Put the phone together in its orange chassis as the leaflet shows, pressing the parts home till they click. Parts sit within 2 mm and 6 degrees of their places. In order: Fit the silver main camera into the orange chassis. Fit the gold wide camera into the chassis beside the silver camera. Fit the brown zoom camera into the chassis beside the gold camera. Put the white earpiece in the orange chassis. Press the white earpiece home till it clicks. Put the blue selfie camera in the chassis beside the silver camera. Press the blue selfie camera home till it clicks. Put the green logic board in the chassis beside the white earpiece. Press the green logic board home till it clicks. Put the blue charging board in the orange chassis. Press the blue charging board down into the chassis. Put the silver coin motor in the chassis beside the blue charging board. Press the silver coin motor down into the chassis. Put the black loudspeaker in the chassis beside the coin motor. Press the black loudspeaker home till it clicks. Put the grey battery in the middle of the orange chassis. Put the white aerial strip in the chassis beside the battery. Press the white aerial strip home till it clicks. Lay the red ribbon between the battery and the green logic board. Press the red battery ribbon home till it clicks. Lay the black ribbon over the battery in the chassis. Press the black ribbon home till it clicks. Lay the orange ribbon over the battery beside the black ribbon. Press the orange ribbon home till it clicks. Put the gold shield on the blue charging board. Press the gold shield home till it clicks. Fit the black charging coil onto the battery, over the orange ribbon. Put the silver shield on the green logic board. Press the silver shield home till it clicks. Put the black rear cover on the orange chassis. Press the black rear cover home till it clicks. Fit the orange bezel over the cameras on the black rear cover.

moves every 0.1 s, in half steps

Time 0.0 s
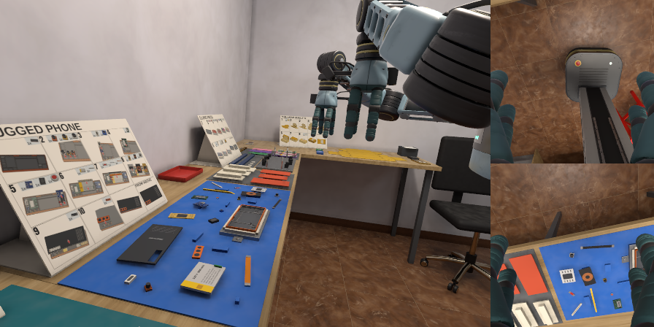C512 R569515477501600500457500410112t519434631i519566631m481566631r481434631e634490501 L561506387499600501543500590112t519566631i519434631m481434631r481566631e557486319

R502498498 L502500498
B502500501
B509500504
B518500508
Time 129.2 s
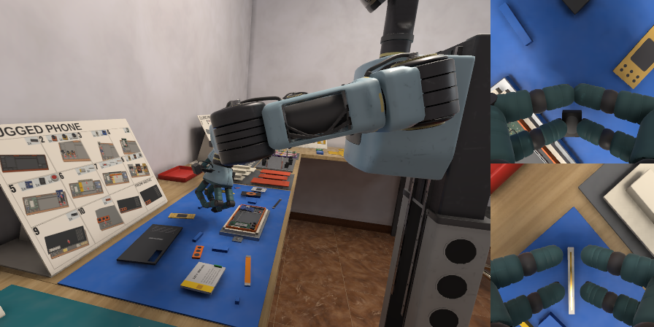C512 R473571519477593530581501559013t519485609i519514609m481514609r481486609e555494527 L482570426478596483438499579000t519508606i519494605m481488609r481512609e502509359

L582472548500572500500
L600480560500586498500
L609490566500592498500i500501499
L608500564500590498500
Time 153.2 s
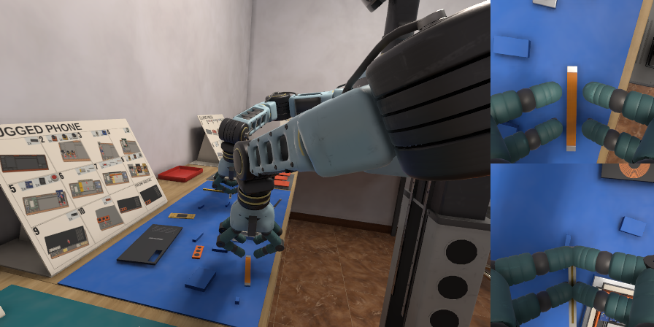C512 R493567457500592538600501497000t519496608i519505608m481507609r481493609e533497503 L508571377501595531600500497015t519515609i519485609m481484609r481516609e536494294

R542512376500538500500
R537514391500534500500
R532518408498528500500
R523518433498522500500
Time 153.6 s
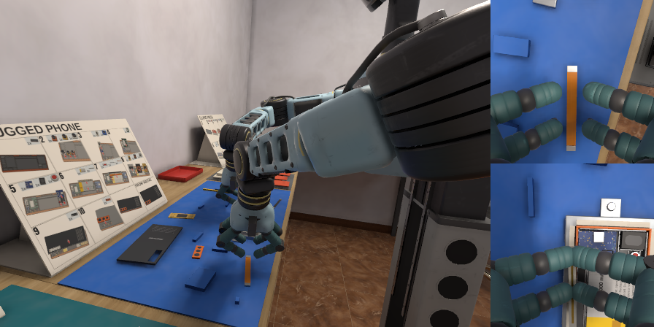C512 R499569441507592538598501479000t519496608i519505608m481507609r481493609e529502489 L508571377501595531600500497015t519515609i519485609m481484609r481516609e536494294

R515512462
R509506483
hold
hold
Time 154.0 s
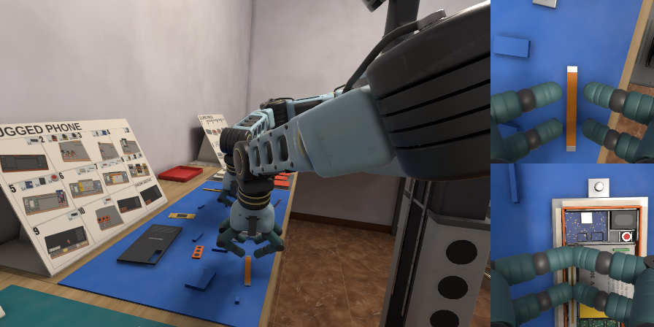C512 R500571437509592537597501475000t519496608i519505608m481507609r481493609e528504485 L508571377501595531600500497015t519515609i519485609m481484609r481516609e536494294

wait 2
R502502502
R500506502
R500510502
R502512502
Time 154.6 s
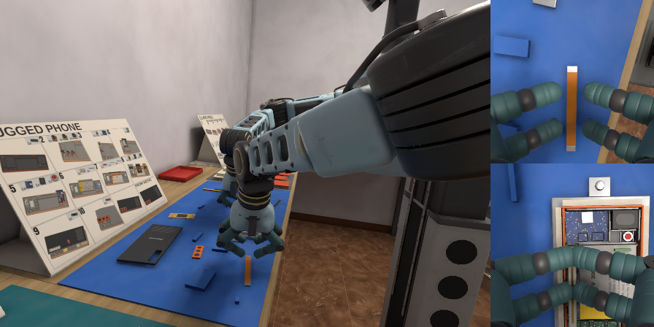C512 R500571437509592537597500475000t519496608i519505608m481507609r481493609e528504485 L508571377501595532600500497015t519515609i519485609m481484609r481516609e536494294

hold
hold
hold
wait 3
R502500502500498500500
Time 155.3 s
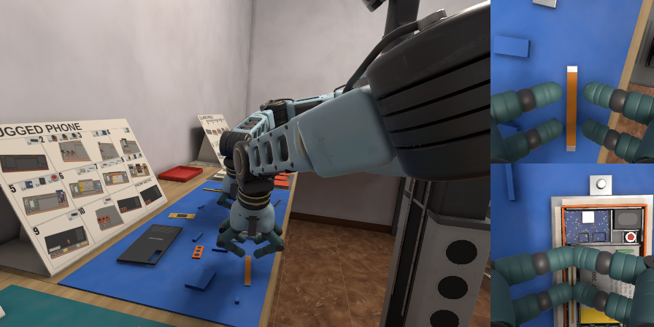C512 R500573438509592537597501475000t519496608i519505608m481507609r481493609e528505485 L508571377501595532600500497015t519515609i519485609m481484609r481516609e536494294

hold
Rt500507494i500488489m500487487r500513487
R502498500t500498499i500499497m500497496r500503496
R502496500t500492501i500508500m500506499r500494499
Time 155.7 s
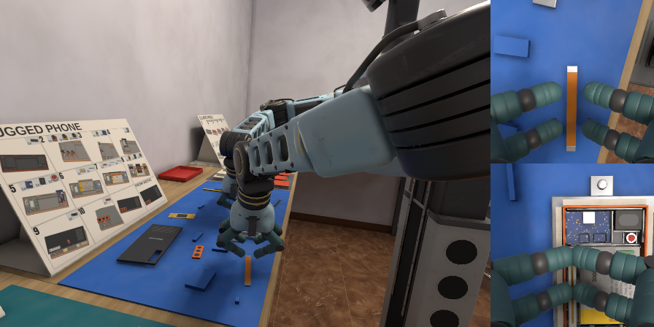C512 R500573438509592537597500476000t519495608i519505608m481507609r481493609e528505485 L508571377501595532600500497015t519515609i519485609m481484609r481516609e536494294

R500494500t500492501i500508501m500507500r500493500
R491494502m500508501r500492501
R484496507m500504501r500496501
R484502507i500502501
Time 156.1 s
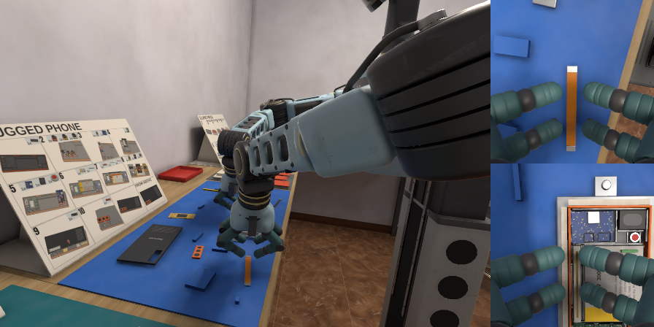C512 R498572438509592537597500476010t519487609i519513609m481514609r481486609e528504485 L508571377501595532600500497015t519515609i519485609m481484609r481516609e536494294

R491510504500500502500
R498518502
R502522502
hold
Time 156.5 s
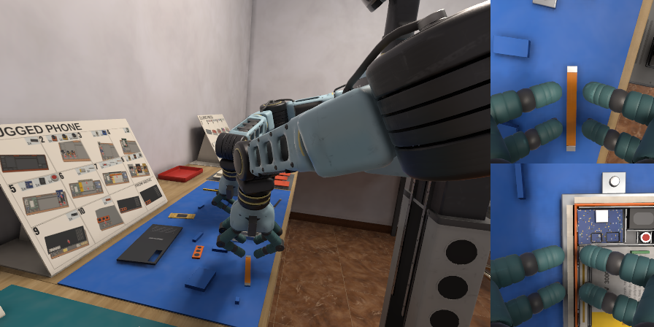C512 R497574438508593537597501476011t519487609i519513609m481513608r481486609e528505484 L508571377501595532600500497015t519515609i519485609m481484609r481516609e536494294

R502510502
hold
Rm500501503
Rm500501504
hold
R502504500m500501505
R502494500
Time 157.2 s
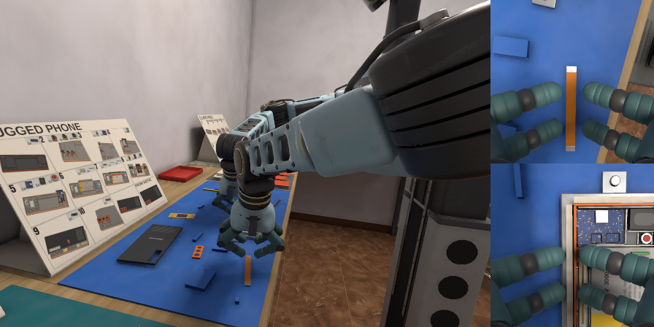C512 R498575438508593536597501477011t519487609i519513609m481513607r481486609e528505485 L508571377501595532600500497015t519515609i519485609m481484609r481516609e536494294

R502484502502498500500t500499500i500501500m500503505r500499500
R501476518500484500500m500504505
R500470541498464500500t500499500m500504503
R500466573496438499500i500501500m500501499
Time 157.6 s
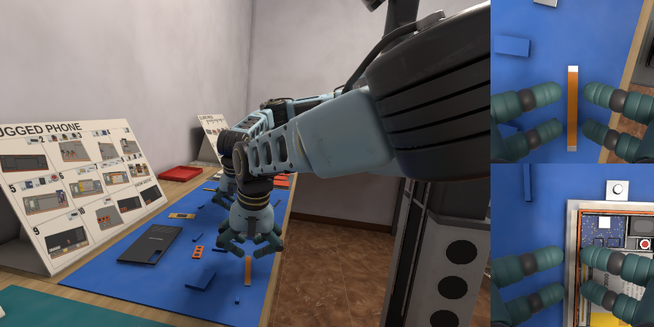C512 R497572440505593537599501483012t519486609i519514609m481516612r481485609e528503487 L507571377501595532600500497015t519515609i519485609m481484609r481516609e536494294

R499470600496416499500m500499497
R495474621496400499500
R495480631496390499500
R494486635494384497500
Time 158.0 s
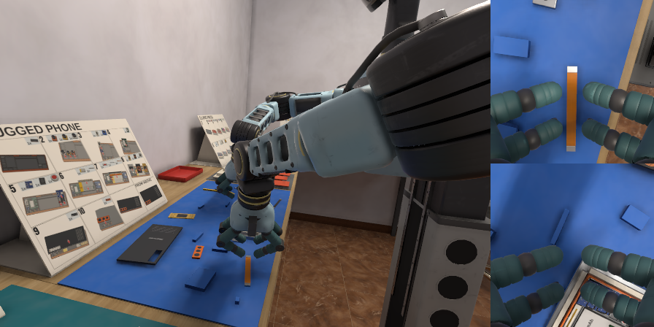C512 R496568453490594534597501525013t519486609i519515609m481515609r481485609e535496506 L508571377501595532600500497015t519515609i519485609m481484609r481516609e536494294

R496490638494382497500
R496492638497382495500e626462620
R496496638497382495500
R496502638497382495500
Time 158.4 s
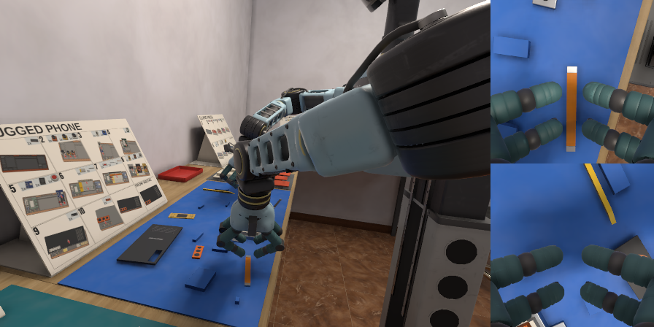C512 R495567476474595517557501582013t519486609i519515609m481515609r481485609e553490526 L508571377501595532600500497015t519515609i519485609m481484609r481516609e536494294

R498508636497382495500
R497512632499388496500
R499516620500396498500
R499518602500412498500
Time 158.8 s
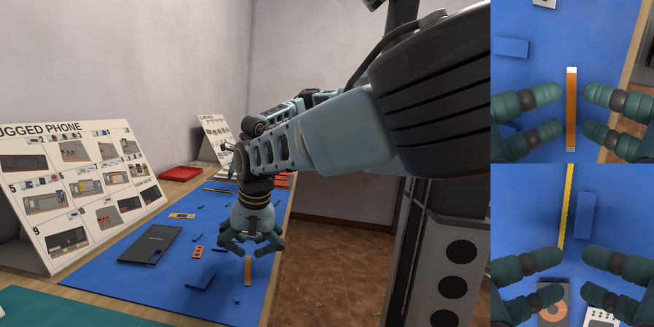C512 R495569496473596499500501600013t519486609i519515609m481515609r481485609e571490535 L508571377501595532600500497015t519515609i519485609m481484609r481516609e536494294

R499520581500428498500
R500516555502452500500
R501510529502472500500
hold
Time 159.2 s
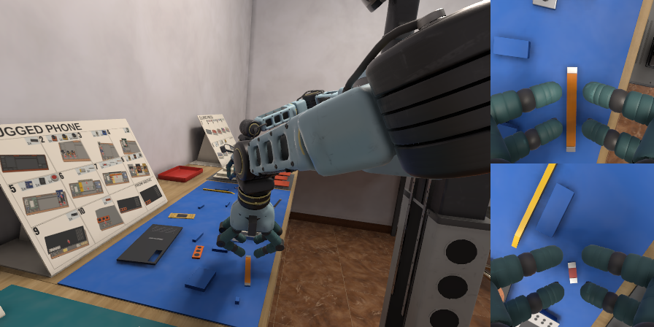C512 R495571507475596491469501595013t519486609i519515609m481515609r481485609e575491537 L508571377501595531600500497015t519515609i519485609m481484609r481516609e536494294

hold
hold
hold
R499514494500496500500
R498528489500492498500
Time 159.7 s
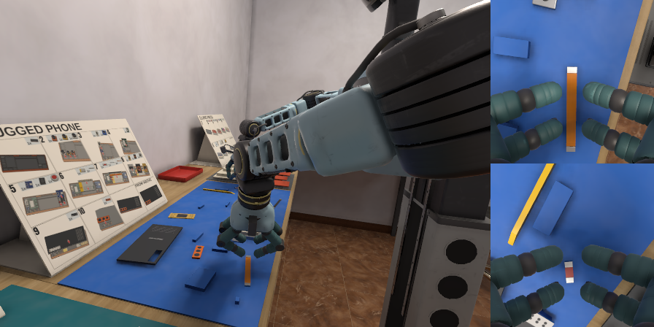C512 R495572507475596490467501594013t519486609i519515609m481515609r481485609e575491536 L508571377501595531600500497015t519515609i519485609m481484609r481516609e536494294

R498538489500490498500
R500540492
R501532496
R500522498
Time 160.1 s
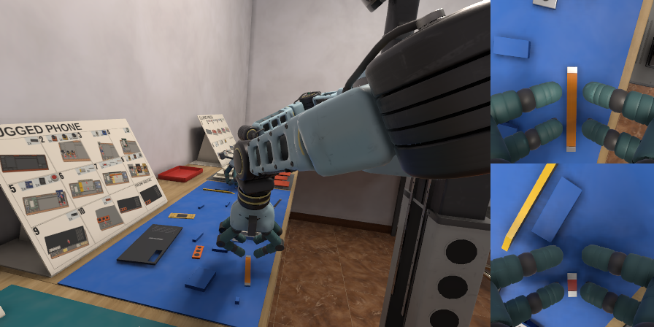C512 R495578506477597489463501593013t519486609i519515609m481515609r481485609e572493535 L508571377501595531600500497015t519515609i519485609m481484609r481516609e536494294

R502512498
hold
hold
Rt500505500i500495499m500495500r500505500
hold
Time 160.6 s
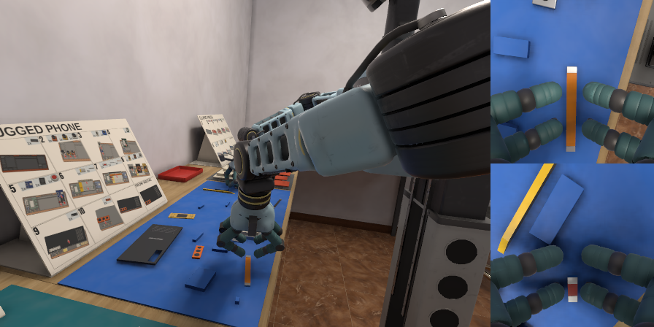C512 R495579506476597490462501593012t519486609i519514609m481514609r481486609e572493535 L508571377501595531600500497015t519515609i519485609m481484609r481516609e536494294

Rt500505500i500495500
Rt500505500i500495500m500496500r500504500
Rt500505500i500495501m500496501r500504501
Rt500505500i500495500m500496501r500504501
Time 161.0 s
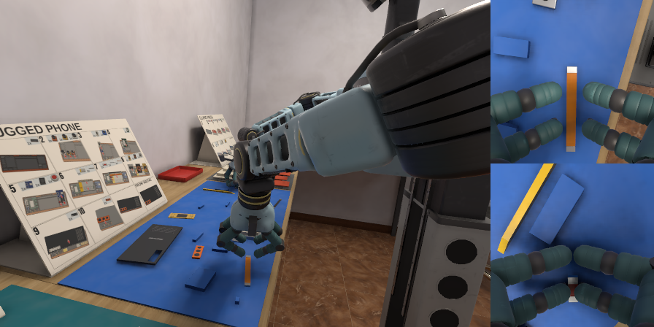C512 R495579506476597490462501593000t519493609i519508609m481509608r481491608e572493535 L508571377501595531600500497015t519515609i519485609m481484609r481516609e536494294

Rt500503500i500496500m500496501r500504501
R502496500t500501499i500499499m500499500r500501500
R502488500t500502498i500496497m500497498r500503498
R502480500t500503496i500494494m500495495r500505495e504486503
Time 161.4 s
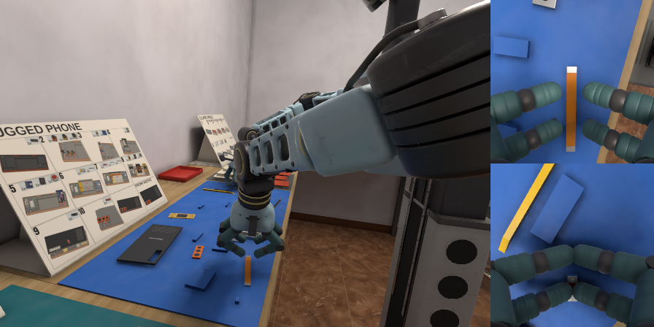C512 R495579506477597490462501593000t519494609i519507610m481508610r481492610e572493535 L508571377501595531600500497015t519515609i519485609m481484609r481516609e536494294

R502470498t500504497m500494495r500506495
R502466498
R500466498
R500474500
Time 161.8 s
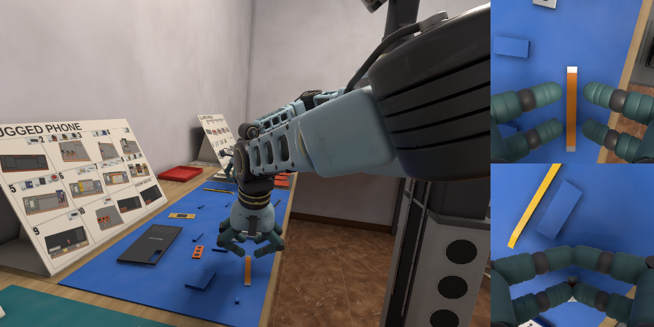C512 R495574506476597490462501593000t519495608i519506608m481508609r481492609e573491536 L508571377501595531600500497015t519515609i519485609m481484609r481516609e536495294

hold
hold
hold
hold
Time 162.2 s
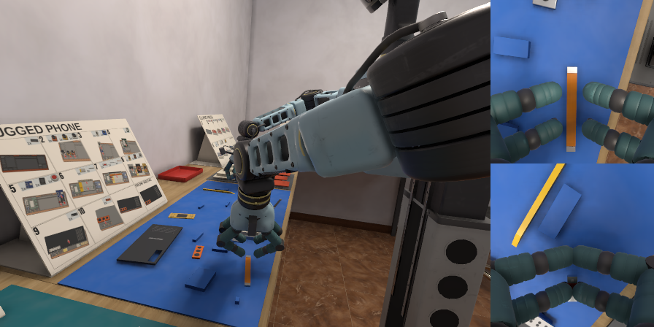C512 R495572506476597489462501593000t519495608i519506608m481508609r481492609e573490536 L508571377501595531600500497015t519515609i519485609m481484609r481516609e536495294

R505492476500492500500
R507484452500484500500
R512478417500474500500
R517476389502466498500
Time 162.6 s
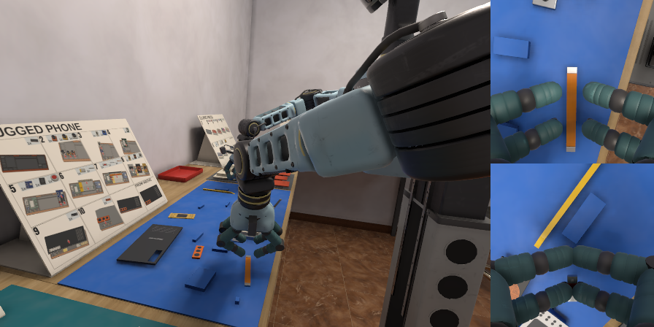C512 R496570498477597488455501589000t519495608i519506608m481508609r481492609e572490536 L508571377501595531600500497015t519515609i519485609m481484609r481516609e536495294

R520478367502460498500
R522482354500456498500
R521488347500454498500e427490468
R524492346500454498500
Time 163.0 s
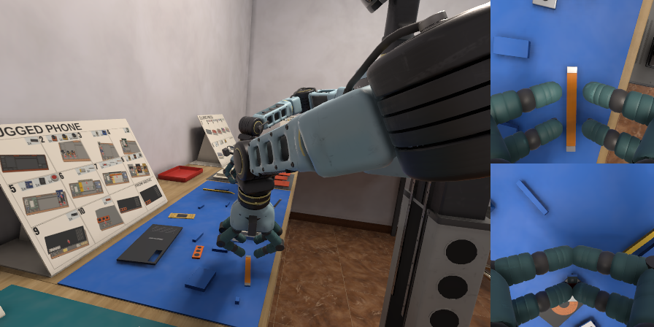C512 R499568476482597484435500576000t519495608i519506608m481508609r481492609e565489533 L508571377501595531600500497015t519515609i519485609m481484609r481516609e536495294

R522494345500454498500
R522498345500454498500
R522500345500452498500
R523502348500452498500
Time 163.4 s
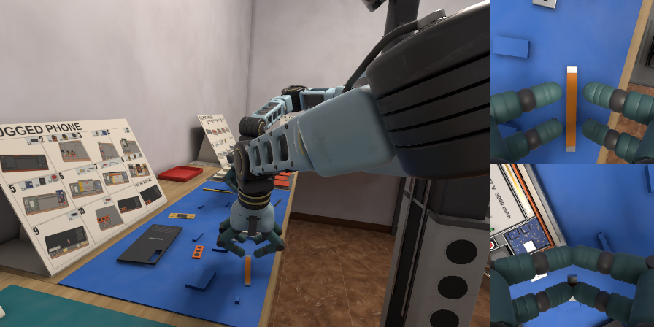C512 R503568452487597482418500558000t519495608i519506608m481508609r481492609e551488524 L508571377501595531600500497015t519515609i519485609m481484609r481516609e536494294

R526504346500452498500e409506411
R525506348500454498500e413508402
R524510356500456500500e424512400
R520512367500460500500e434516400
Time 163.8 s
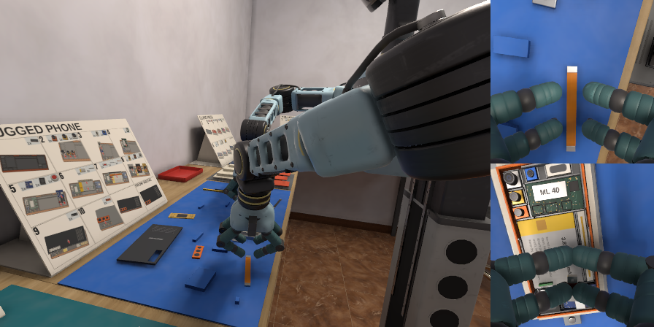C512 R507569429493598480407501536000t519495608i519506608m481508609r481492609e537490509 L508571377501595531600500497015t519515609i519485609m481484609r481516609e536494294

R518516387500466500500
R514518409500472500500
R509514441498482500500
R506508469
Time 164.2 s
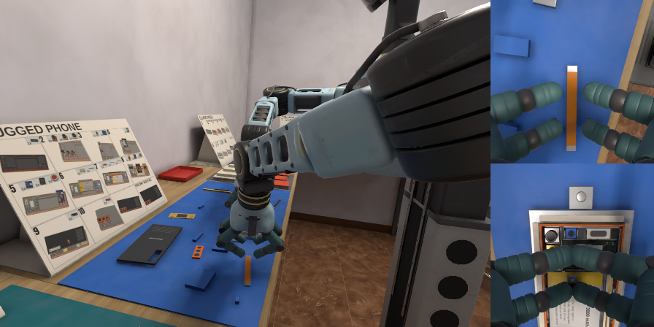C512 R509572416497598480402501522000t519495608i519506608m481508609r481492609e530492496 L508571377501595531600500497015t519515609i519485609m481484609r481516609e536494294

R504502489498496502500
hold
hold
hold
R502506502
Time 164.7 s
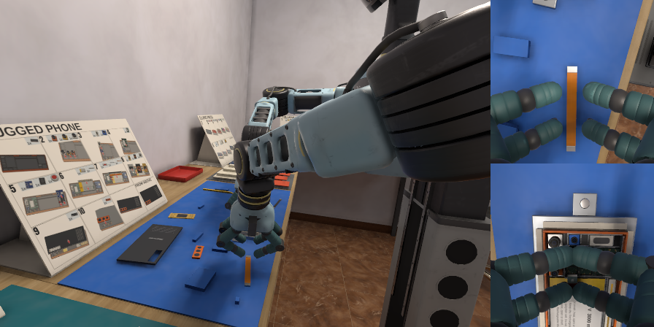C512 R509572415496598479402501521000t519495608i519506608m481508609r481492609e529493495 L508571377501595532600500497015t519515609i519485609m481484609r481516609e536494294

R502512502
R502518502
R502520502
hold
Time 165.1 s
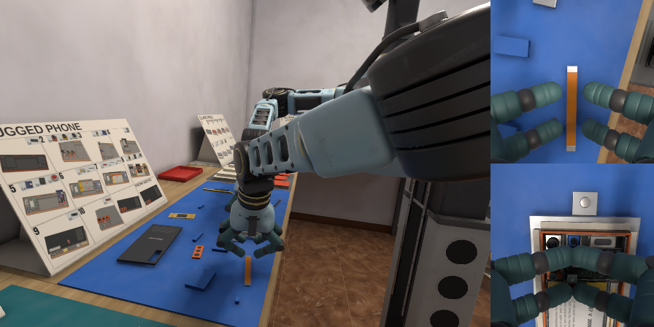C512 R509574415496598479402501521000t519495608i519506608m481508609r481492609e529494495 L508571377501595532600500497015t519515609i519485609m481484609r481516609e536494294

R502508500
hold
hold
hold
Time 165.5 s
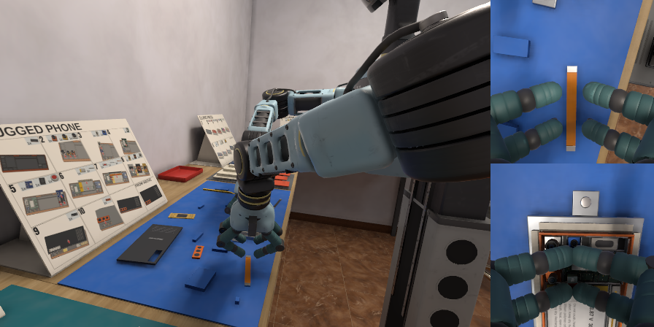C512 R509575415496598479402501521000t519495608i519506608m481508609r481492609e529495495 L508571377501595532600500497015t519515609i519485609m481484609r481516609e536494294

R502500502502502500500
Rt500503498r500505496
Rt500500499i500498498m500497497r500503497
R502498502500502500500t500495500i500503500m500502499r500498499
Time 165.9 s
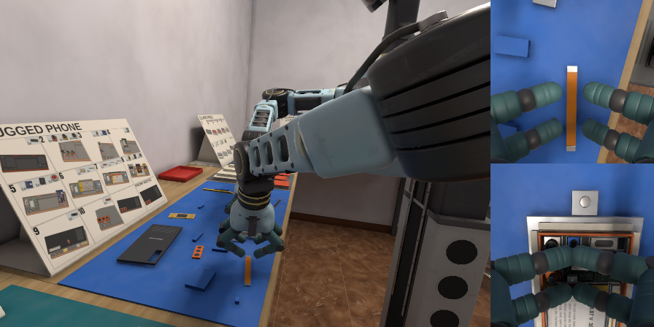C512 R509575415496598480402500521000t519495608i519506608m481508609r481492609e529494494 L508571377501595532600500497015t519515609i519485609m481484609r481516609e536494294

R504494503t500492500i500507500m500505500r500495500
R504492503t500502501i500497501m500500501r500500501
R502490500t500503500i500497500m500498500r500502500
R500492498t500505499i500494498m500494498r500506498
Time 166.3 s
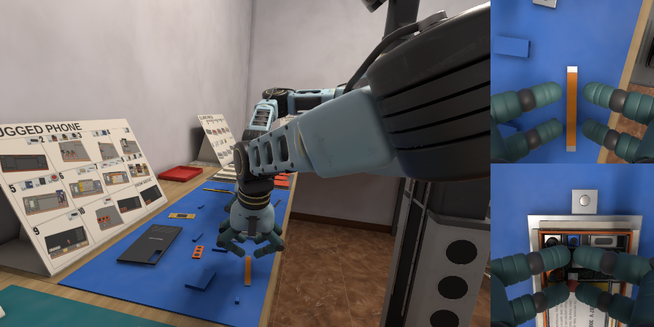C512 R509574415496598480402501522002t519491609i519509609m481510609r481490609e529494495 L508571377501595531600500497015t519515609i519485609m481484609r481516609e536494294

R499496496t500503500i500497500m500495500r500505500
R499498496t500501500i500499500m500499500r500501500
R501500496t500503498i500496497m500498498r500502498
R502504498t500505497i500493495m500495496r500505496
